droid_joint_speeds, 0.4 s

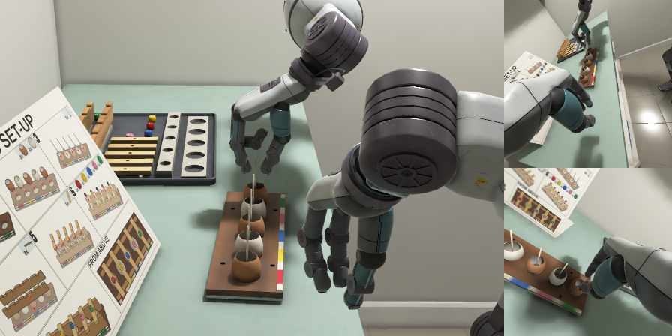R joints 78 46 -93 121 27 -89 99, 605 -133 92, 5 -3 -100, 95 -32 6, 3, tips 21 41 153, 24 75 155, 9 54 92. L joints 48 54 -32 92 95 -82 -60, 638 349 141, 0 -1 -100, -15 99 0, 20, tips 21 -38 153, 30 -78 155, 6 -78 154. Torso joints 553. Base. Camera 923 974 559, -25 -89 -38, -96 26 2

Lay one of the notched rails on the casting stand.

[0.14, 0.03, 0.07, 0.10, 0.18, -0.11, -0.05, 0.97, 0.000, 0.000, 0.000, 0.000, 0.000, 0.000, 0.000, 0.000, 0.000, 0.00, 0.00, 0.00, -0.01, 0.00, 0.00, 0.00, 0.83, 0.000, 0.000, 0.000, 0.000, 0.000, 0.000, 0.000, 0.000, 0.000, 0.001, 0.000, 0.000, 0.000]
